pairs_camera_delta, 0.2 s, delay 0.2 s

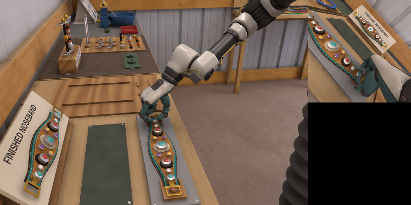R 0 60 927, -3 90 44, -90 17 -39, 7, tips 18 31 107, 18 61 108, 6 45 63, -10 43 56, -22 41 51. Base. Camera 498, 0 -89 -46

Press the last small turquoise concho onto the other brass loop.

position x=+1 y=+9 z=+6 rotation rx=+0.0 ry=+0.1 rz=+0.0 grip=-7 thumb thumb_x=+1 thumb_y=+20 thumb_z=-11 index index_x=+5 index_y=-20 index_z=-13 middle middle_x=+0 middle_y=+0 middle_z=+1 ring ring_x=+0 ring_y=+0 ring_z=+1 little little_x=+1 little_y=+0 little_z=+1 | base forward=+0 left=+0 turn_left=+0.0
